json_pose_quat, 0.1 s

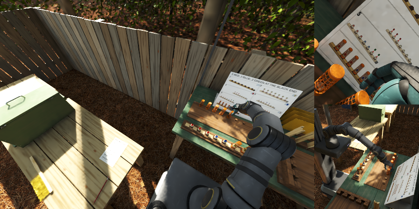R 692 -55 78, 3 0 -100, 100 0 3, 33, tips 13 16 105, 20 62 106, 5 62 106. Base. Camera 6 198 725, 54 33 -77, 52 -86 0
{"arm": {"position": [0.692, -0.055, 0.078], "rotation": [0.010, 0.709, 0.706, 0.010], "gripper": 0.033, "thumb": [0.013, 0.016, 0.105], "index": [0.020, 0.062, 0.106], "middle": [0.005, 0.062, 0.106]}, "base": [0.000, 0.000, 0.000]}

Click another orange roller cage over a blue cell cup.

{"arm": {"position": [0.692, -0.055, 0.060], "rotation": [0.012, 0.709, 0.705, 0.013]}}
